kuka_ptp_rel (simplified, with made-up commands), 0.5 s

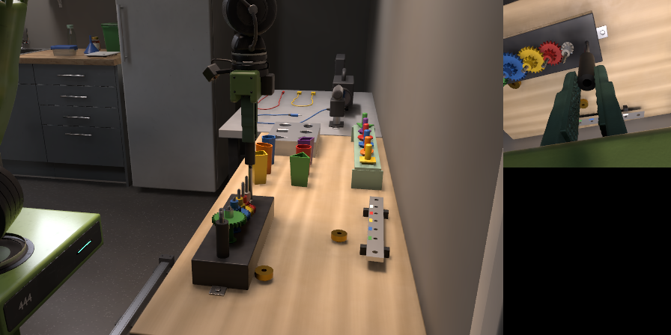R joints -19 11 129 0 39 19, 544 170 165, 0 0 -100, 0 100 0, 17. Torso joints 544. Base. Camera 718 -699 426, -18 93 -33, 98 19 0

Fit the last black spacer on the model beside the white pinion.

PTP_REL {A1 0.01, A2 2.05, A3 2.05, A4 0.00, A5 -4.11, A6 -0.01}
GRIP(0.0)
